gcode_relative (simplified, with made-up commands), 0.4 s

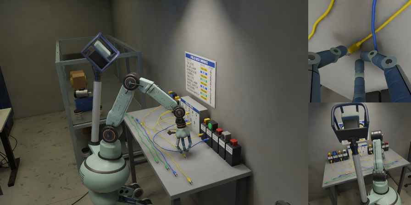R 333 -313 41, -2 -24 -97, 99 15 -6, 20, tips 0 -34 146, 9 5 147, -9 5 147. Base. Camera -449 -1506 937, 41 84 -37, 88 -46 -7

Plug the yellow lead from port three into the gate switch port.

G91 G1 X0.1 Y-0.4 Z-30.4 A0.0 B0.0 C0.0 S20.3
